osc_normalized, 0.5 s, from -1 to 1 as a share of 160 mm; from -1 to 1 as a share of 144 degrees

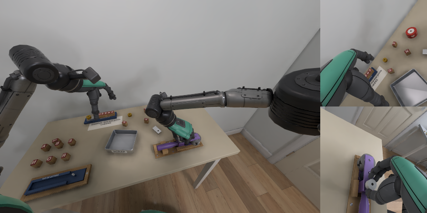R 433 -27 65, 1 0 -100, 4 -100 1, 23, tips 14 28 125, 24 66 125, 7 66 125, -10 40 66, -22 40 59. L 430 283 222, 0 0 -100, -100 0 0, 96, tips 15 12 123, 23 -106 124, 6 -106 125, -10 -40 67, -22 -39 60. Base. Camera 150 14 489, 75 13 -65, 16 -99 -2

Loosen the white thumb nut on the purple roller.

[-0.003, -0.001, -0.003, 0.001, -0.001, 0.013, 0.90, 0.007, 0.068, -0.016, -0.005, -0.021, -0.001, -0.006, -0.026, -0.010, 0.000, 0.001, -0.016, 0.005, 0.000, -0.013, 0.000, 0.000, 0.000, 0.000, 0.000, 0.000, -1.00, 0.000, 0.000, 0.000, 0.000, 0.000, 0.000, 0.000, 0.000, 0.000, 0.000, 0.000, 0.000, 0.000, 0.000, 0.000, 0.000, 0.000, 0.000]
